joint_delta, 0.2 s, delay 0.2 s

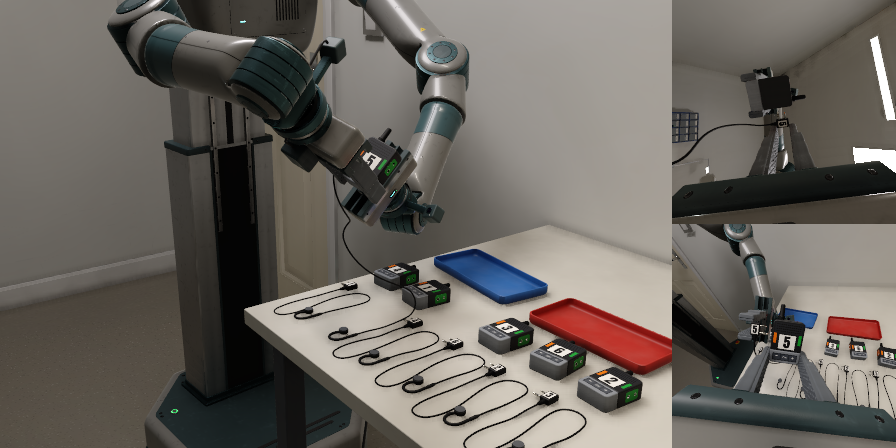R joints 71 27 -57 32 -71 105 -85, 716 -254 260, -29 71 -64, 95 13 -28, 49. L joints 61 -3 -118 53 -103 -77 113, 651 -226 302, 28 -72 63, 12 68 73, 21. Torso joints 833. Camera 1460 -879 529, -75 58 -32, 62 78 -2

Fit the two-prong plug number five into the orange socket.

R501499500499500501500490 L495487498464495491528479
